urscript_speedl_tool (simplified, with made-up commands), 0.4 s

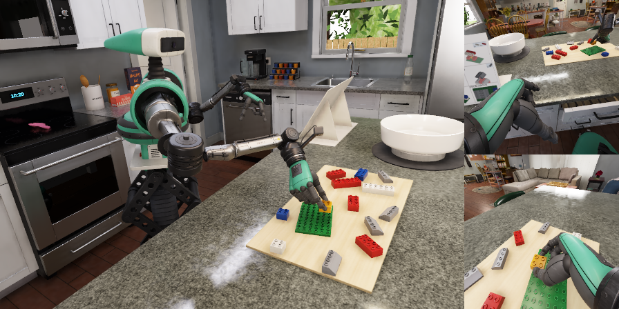R 228 478 796, 55 80 -22, -37 0 -93, 14, tips 15 27 124, 16 67 125, 6 45 62, -10 43 56, -22 42 51. L 69 392 1440, -18 87 -46, -92 1 39, 72, tips 15 12 123, 16 -106 124, 6 -43 75, -10 -40 67, -21 -39 59. Base. Camera 1468, -3 36 93, 100 7 0

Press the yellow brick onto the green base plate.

right: speedl(in_tool([-0.049, -0.054, 0.023, 0.02, 0.00, -0.05]), a=5)
right: rq_move(255)
right: set_thumb([0.000, 0.000, 0.000])
right: set_index([0.000, 0.000, 0.000])
right: set_middle([0.000, 0.000, 0.000])
right: set_ring([0.000, 0.000, 0.000])
right: set_little([0.000, 0.000, 0.000])
left: speedl(in_tool([0.000, 0.000, 0.000, 0.00, 0.00, 0.00]), a=5)
left: rq_move(64)
left: set_thumb([0.000, 0.000, 0.000])
left: set_index([0.000, 0.000, 0.000])
left: set_middle([0.000, 0.000, 0.000])
left: set_ring([0.000, 0.000, 0.000])
left: set_little([0.000, 0.000, 0.000])
set_base([0.000, 0.000, 0.000])
